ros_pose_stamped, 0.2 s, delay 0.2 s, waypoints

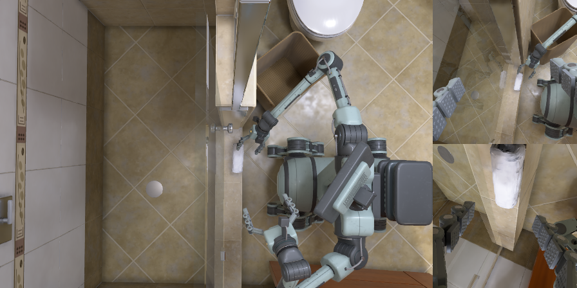R 429 -164 349, 36 56 -75, -93 21 -29, 85. L 411 1 1071, 26 -61 -74, -94 -35 -4, 116. Camera 524 -162 2293, 3 -1 -100, -100 -1 -3
right_pose: {position: {x: 0.4286, y: -0.1637, z: 0.3490}, orientation: {x: -0.621, y: 0.699, z: 0.095, w: 0.342}}
right_gripper: {position: 0.0850}
left_pose: {position: {x: 0.4106, y: 0.0012, z: 1.0707}, orientation: {x: 0.762, y: -0.540, z: 0.305, w: 0.187}}
left_gripper: {position: 0.1160}

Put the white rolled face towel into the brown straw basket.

right_pose: {position: {x: 0.4375, y: -0.1558, z: 0.3317}, orientation: {x: -0.622, y: 0.700, z: 0.099, w: 0.337}}
left_pose: {position: {x: 0.4116, y: 0.0012, z: 1.0710}, orientation: {x: 0.761, y: -0.540, z: 0.304, w: 0.192}}
